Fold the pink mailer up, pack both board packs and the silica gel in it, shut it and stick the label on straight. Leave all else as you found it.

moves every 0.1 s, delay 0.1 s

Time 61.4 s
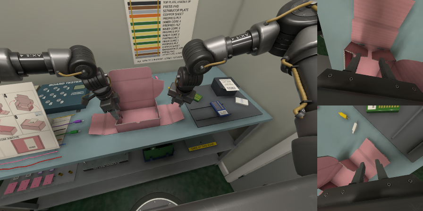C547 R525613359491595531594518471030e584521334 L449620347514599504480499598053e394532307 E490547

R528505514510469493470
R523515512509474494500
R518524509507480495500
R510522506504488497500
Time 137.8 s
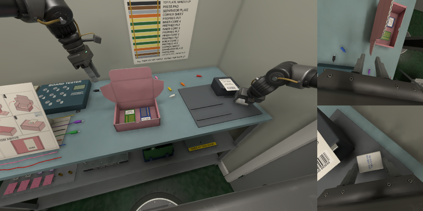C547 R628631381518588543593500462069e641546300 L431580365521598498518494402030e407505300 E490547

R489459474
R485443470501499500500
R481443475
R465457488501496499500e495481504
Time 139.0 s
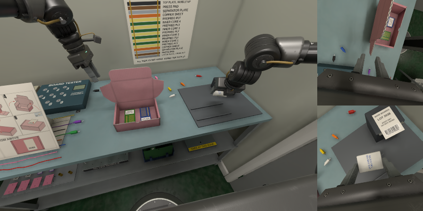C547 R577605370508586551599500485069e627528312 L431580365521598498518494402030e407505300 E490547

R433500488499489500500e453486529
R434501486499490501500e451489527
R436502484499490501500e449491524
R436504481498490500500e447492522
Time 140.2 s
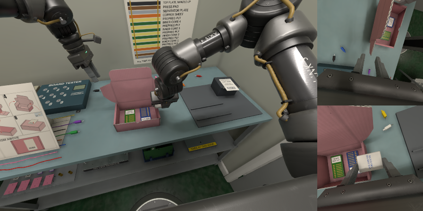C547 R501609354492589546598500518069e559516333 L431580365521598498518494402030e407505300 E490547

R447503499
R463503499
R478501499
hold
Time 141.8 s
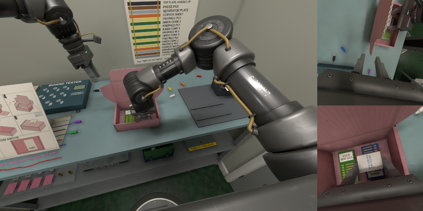C547 R480628353491588546598500518069e535531334 L431580365521598498518494402030e407505300 E490547

hold
R500502500500500500512
hold
hold
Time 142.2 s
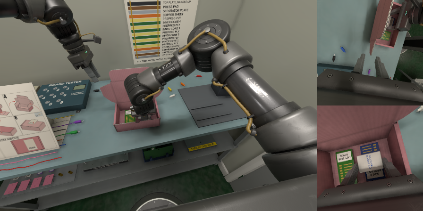C547 R481630353491588546598500518077e534533334 L431580365521598498518494402030e407505300 E490547

hold
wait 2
R500481499 L500500495503500500496
R500463500 L500500491506500501500
R500451500 L500498491506500501500
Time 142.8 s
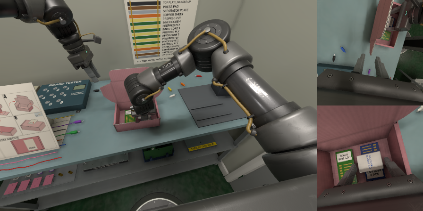C547 R480628353491588546598500518081e535532334 L431580364521598499518495402030e406505299 E490547

R501454498500498499460
R509459502499488497460
R519467505497476496460e543472499
R525470507496469495460
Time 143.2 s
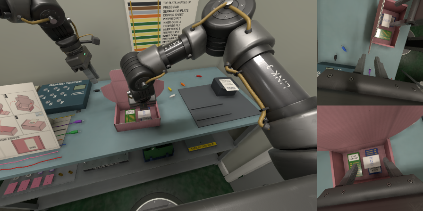C547 R482610354490589545597499524067e541519332 L431580363521598504518500402026e401503297 E490547

R526470505496467495473
R524470504496468495500
R524470504496468495500
R524470504496467495500
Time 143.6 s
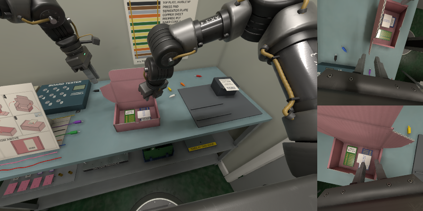C547 R491598355479592534578495562026e562511331 L431580362520598504518500402026e400503297 E490547

R525470505496467495500
R524471508496467495500
R523474511496467494500
R517480519497468494500e499488493
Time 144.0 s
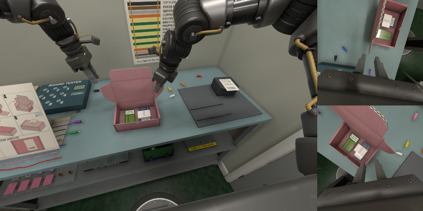C547 R501586358474595518543495590026e577506328 L431580362521598504518500402026e400503296 E490547

R511486528497468494500e483490496
R505494535497470495500e467495501
R501498537497473496500
R499500529498481497500
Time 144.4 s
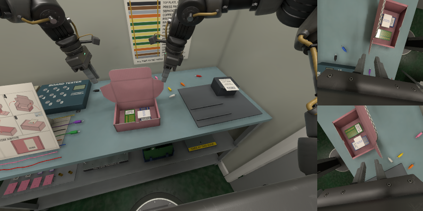C547 R506580368476597502501498600026e572502326 L431580363520598504518500402026e400503297 E490547

R499499517499489498500
R500499507500495499500
hold
hold
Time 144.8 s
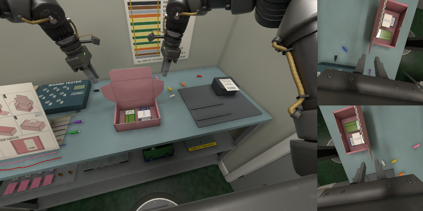C547 R506579376480598496482500598026e561503327 L431580362521598504518500402026e401503296 E490547

R501501500
hold
hold
R496515499500502500494 L503515500500498500494
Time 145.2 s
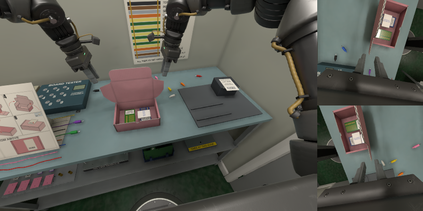C547 R506580376480598496482500598026e561503327 L431580362521598504518500402026e401503296 E490547

R493529498500503500500 L506529500500497499500
R493534499499503500500 L507534501499497499500
R494526501 L504526502
R497514500 L503514501
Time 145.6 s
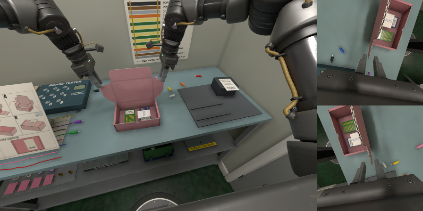C547 R504588376480598496485501599026e561508330 L433588363521598504521500402020e398508299 E490547

L502505499500500500480
hold
R500499499500500500480
hold
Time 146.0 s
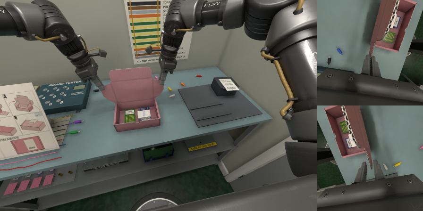C547 R503592376479598496485501599020e561510331 L433592363521598504521499402003e398511300 E490547

hold
hold
R500500499501502500500 L500499499500498500500
R500500495501513500500 L502499496500488500500
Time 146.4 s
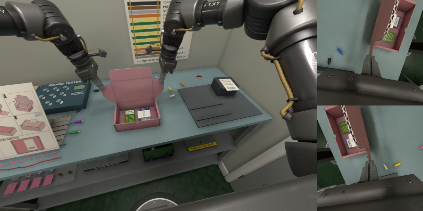C547 R503592376479598496485501599002e561510331 L433592363521598504521499402002e398511300 E490547

R500500490500525500500 L503499491500475501500
R499500486500536500500 L506499488500465500500
R497500484500541500500 L509500486500459500500
R494501483500544500500 L511500487501456500500
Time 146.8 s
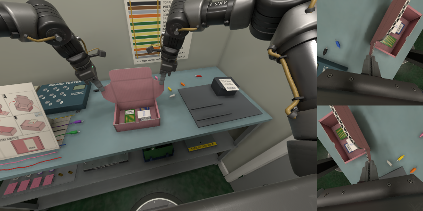C547 R503592373479598503515500599002e566511331 L434592360518598510548500412002e393511298 E490547

R492501483501545501500 L513500487502455500500
R490502483502545501500 L515501488503455499500
R488502483504545502500 L517501488504454499500e511497505
R487504484506542503500 L517503489506457498500e515496506
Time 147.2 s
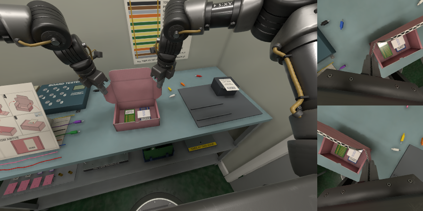C547 R501592366485597517569498572002e567511332 L439592355509597522590502455002e391512297 E490547

R488505484508539505500e477492496 L516504489509461498500
R490507484510533507500e477487493 L515506489512468497500
R492508484513525507500e478490493 L512507488515475498500e518493506
R497512483517515506500e479497496 L509510486518484499500e521489503
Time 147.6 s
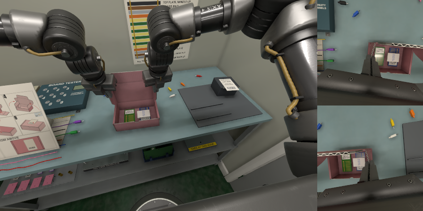C547 R496594360492594534596499527002e559509330 L445594351495594535600502508002e397511300 E490547

R500514483520507506500e474495494 L507513484520492501500e525490505
R502517483521502505500e463492490 L505515483522498503500e536490508
R502518484521501504500e448493484 L504516484521500504500e551494513
R502517486518500503500e441498481 L503515487519500503500e563497513
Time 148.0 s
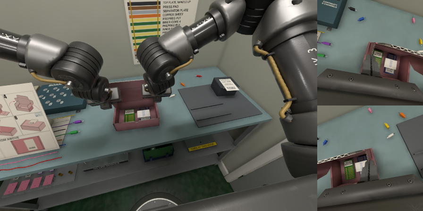C547 R496598354491580559599502513002e548506327 L448599345488580558597498523002e408507302 E490547

R502515490514500502500e445505482 L502513490515500502500e567500511
R501510494508500501500 L502507494509501502500e547500506
R502502495502500501518 L501503498e520500502
R504484483496503501500e501476484
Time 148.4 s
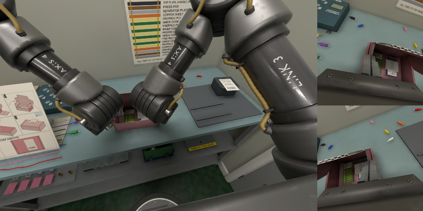C547 R497603350488565575599503513002e527506321 L449604341485565575598497522002e433507306 E490547

R508464469492508502500e509449466
R512450464485515504500e532436461
R514447468479522505500e554443471
R504450484475525506500e557462483
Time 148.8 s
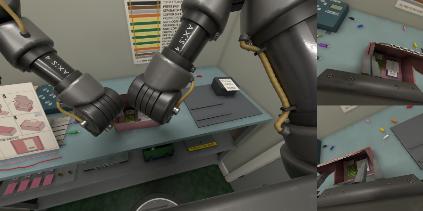C547 R500592340493572569600507503020e531491311 L449604341486565575598497521002e433506306 E490547

R491454498474526507500
R477458509474526507500
R468464515475526507540
R462480521475526507540
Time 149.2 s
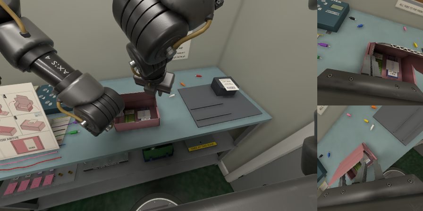C547 R497574337505591542593510466020e547481306 L449604341485565574598497522002e432506306 E490547

R460496526476525507540
R460509527477523507537
R463512525480521506500
R473509518487515504500
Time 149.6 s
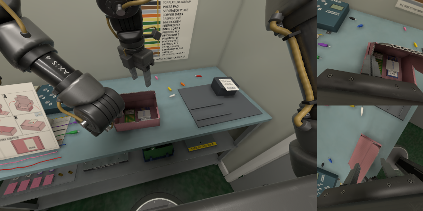C547 R482570346505600507575501434067e535490312 L449604341485565574598498521002e433506306 E490547

R484505511493509502500
R493501505497504501500
hold
hold
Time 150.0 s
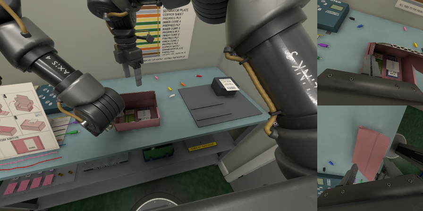C547 R475572351502600493565493424075e523499313 L449604341485565575598498521002e433506306 E490547

hold
R500509499500501501500
R499518499
R500519499500501500500
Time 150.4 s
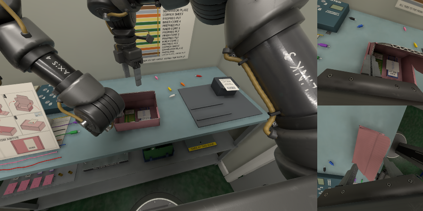C547 R474573352501600493564494424075e524500314 L449604341485565575598498521002e433506306 E490547

R500513499502501500500
R501507495507500501500
R502505491513500502500
R502504490516500502500
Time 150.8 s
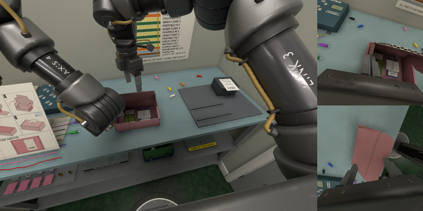C547 R474579351501600496563497423075e528502317 L449604341485565575598498521002e433506306 E490547

R502505490517500503500e520488500
R501506491515500503500
R501506492511500502500
R501504496504500501500
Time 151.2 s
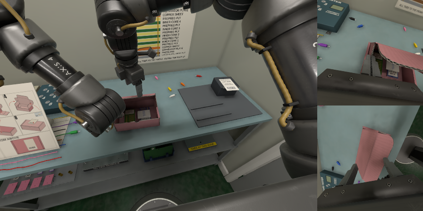C547 R475580347497598519563516424075e536497318 L449604341485565575598497521002e434507307 E490547

R500501499499500500500
R500500501497500500500
L498498498497500499528
L491487488488500497500e450476481
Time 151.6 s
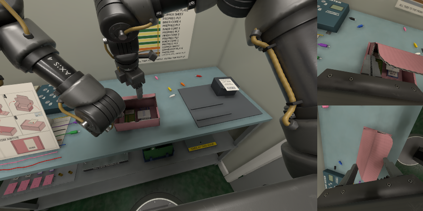C547 R475581346496598521563519425075e537497318 L449604341485565575598498521002e433507306 E490547

L481476477478502494540e411465460
L469473479474505489540e382474444
L460481490475507486500e380500442
L468495516478507485500e411523462
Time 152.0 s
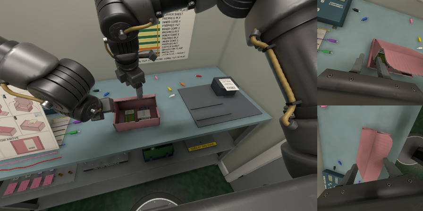C547 R475581346496598521563518424075e536497318 L442597335491581558598496520043e404497294 E490547

L485508541479507486500e456534493
L500517557479506487500e493535520
L505518561479506487500e514532533
L505517556481506488500e528529538
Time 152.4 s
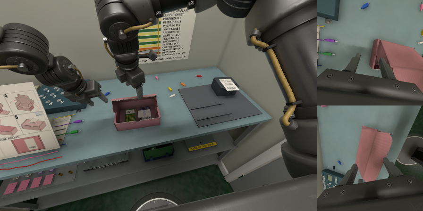C547 R475581346496598520563518425075e537497318 L434598347513594532597482515055e383507289 E490547

L504516551483505489500
L514518544485504490500
L533522534488503492500
L551526525490503494500
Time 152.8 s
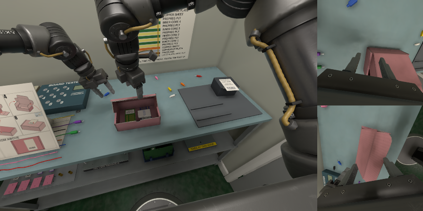C547 R475581346496598520563518425075e537497318 L436605368529595506594470514055e397520304 E490547

L559527519492502496500
L557528514494501497500
L551529509497500498500
L540526504499500499500
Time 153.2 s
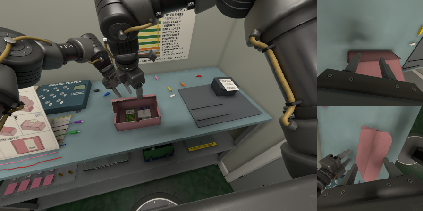C547 R475581346496598520563518424075e536497318 L457615376536593493593465515055e420534315 E490547

L526518502
L513509502
hold
hold
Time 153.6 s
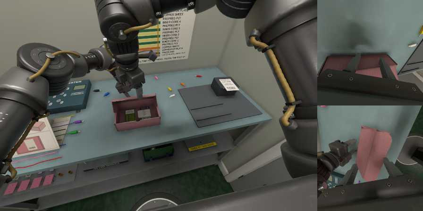C547 R475581346496598520563518424075e536497318 L469623377537593492592465515055e430541318 E490547

L500500500
hold
R500501500501500500500 L500500499
R501499500506499501500 L500502496500498500500
R502497500513498502500 L500504492500496500500
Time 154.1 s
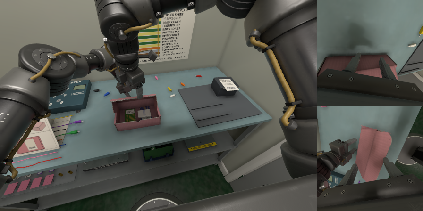C547 R475581346496598520563518424075e537497318 L469623377537593493592465515055e430541318 E490547

R503495500517497503500 L500504490
R503495500517497503500 L501502492
R502500498512498502500 L501501496
R502506496
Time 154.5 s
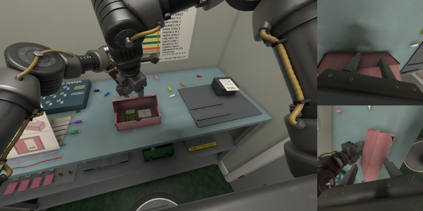C547 R476579346492592539564534432075e539494316 L470624374537593494592464518055e425540317 E490547

R502512496
R502515496
R501518497
R501520499
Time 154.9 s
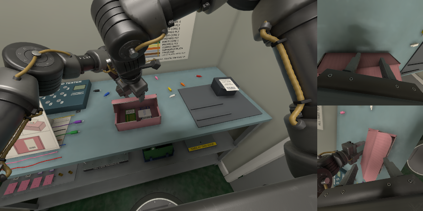C547 R476582344491590543564538433075e538494317 L469624374537593494592465518055e425540317 E490547

R501522501
R500521503 L501501499
R500520504
R500519504
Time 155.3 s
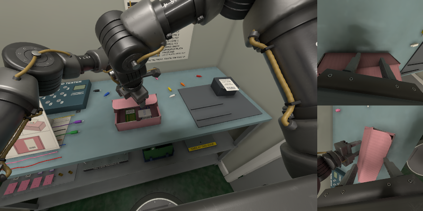C547 R477589342491590542564537433075e536498319 L469625374537593494592465519055e424540317 E490547

R500520503e494510505
R501521501
R501521501502500500500
R500521502
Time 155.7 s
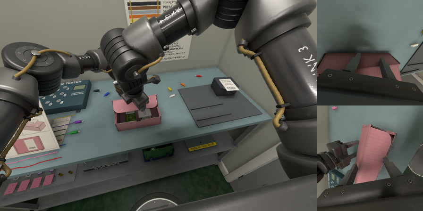C547 R477597343491590543564538433075e534502321 L470625374537593494592465519055e424540317 E490547

R499521505500500500500
R499520507497500500500
R499518508494500499500
R499516507492500498500
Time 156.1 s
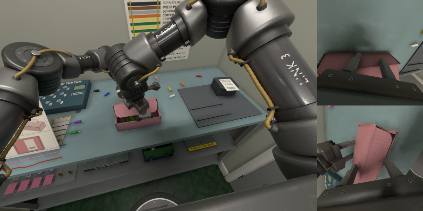C547 R476604344491590542564538433075e532508324 L469624374537593494592465519055e424540317 E490547

R499514505493499498500
R500513502494499499497
R500512500497500500508
R501512498500500500500
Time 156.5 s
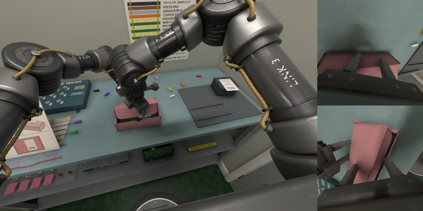C547 R476609346493594534565531430077e533512327 L469625374537593494592465519055e424540317 E490547

R501513497501499499510
R501512497
R501510498496500498490
R501510497492500498500
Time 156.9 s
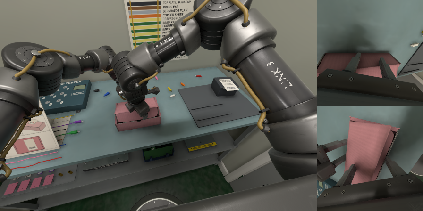C547 R476613345492593535565531431085e532515328 L470625374537593494592465519055e424540317 E490547

R501510497486500496500e501509504
R501510497482499495500e500510504
R501508498481499495500e499511504
R500509499483499496500e497513504
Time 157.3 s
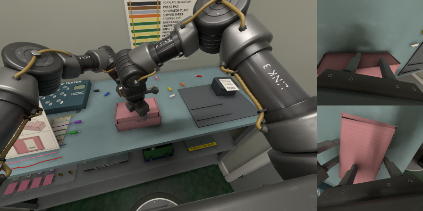C547 R476616344495598520566518427076e533518329 L470624374537593494592465519055e424540317 E490547

R500508498486500496500e494512502
R500506497488500497500e493510501
R500505497489500497500
R500505498491499497500
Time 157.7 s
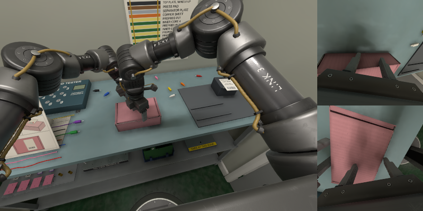C547 R477618343499600501566502425075e533521330 L470624374537593494592465518055e424540317 E490547

R500504498494499498500
hold
hold
R500480498498500499500 L483483503500498500500
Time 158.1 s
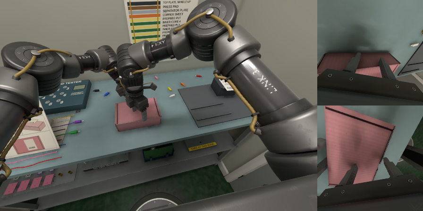C547 R477618343501600494566495425075e531523330 L470624374537593494592465518055e424540317 E490547

R503460500498499501460 L466465504500497500500
R518463511497497512460 L451456498
R538484520497496524460 L449461489500498499476
R553500529498497531500e620519522 L455469484497493500500
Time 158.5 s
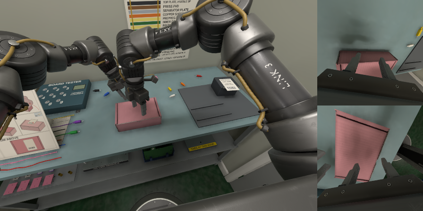C547 R479607344496600492568497427057e539517330 L459614374537593495591464521055e418532314 E490547

R556503532501499531500e619525508 L466476484495487500500
R556501531505502528500 L481486482492478499500
R554499528508504525500 L494495480491471498500
R555498527511507522500 L504501480489468498500
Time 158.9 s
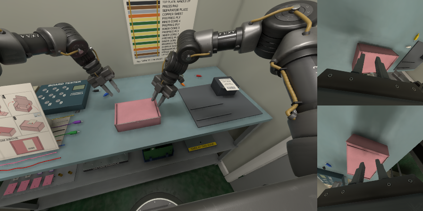C547 R499608355457590493565525428032e583525334 L444604367539592497586465538031e399525306 E490547

R559500528512509519500 L508502483489467499500e477508491
R562501527513511516500 L509503484489467499500
R563500525514512513500e564522458 L509502483489467499500
R563498522514513510500 L506502482489466498500
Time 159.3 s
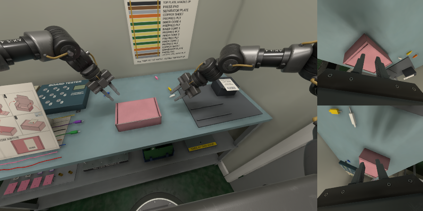C547 R522608367435575512546552428032e617538323 L447605361541591502560472575031e390529303 E490547

R562496520514514508500 L505502482489466498500
R564494519514515506500 L506502483489466498500
R567492518515516503500 L508503483489467498500
R568491515514516501500 L508503483489467498500e491506495
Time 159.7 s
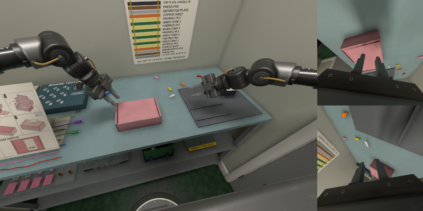C547 R548606375432562539526570433032e638546305 L449605354541591507518484597031e383534300 E490547

R568492511514516499500 L506503483489469499500
R569492509514517497500 L503502489493479499500
R570494507514517495500
R569497505513517494500
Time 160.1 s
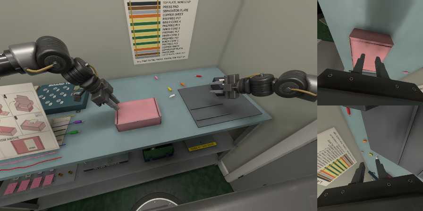C547 R575603380444552564513582444032e650551286 L452607348539592511479497598031e380536298 E490547

R569500503512517493500
R564505500510516492500
R556507498509514492500
R540507497507510494500
